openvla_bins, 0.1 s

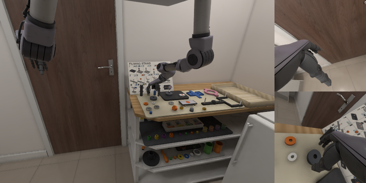R 131 16 1028, -1 92 38, -83 -22 52, 72, tips 15 3 124, 24 90 125, 5 90 125, -11 40 66, -27 37 60. L -600 -131 818, -1 92 38, 44 35 -83, 96, tips 15 12 123, 26 -105 124, 5 -106 125, -16 -106 122, -40 -102 103. Base. Camera 471, 1 -92 -38

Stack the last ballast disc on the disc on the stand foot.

128 132 130 128 128 128 192 128 128 128 128 128 128 128 128 128 128 128 128 128 128 128 128 128 128 128 128 128 255 128 128 128 128 128 128 128 128 128 128 128 128 128 128 128 128 128 128
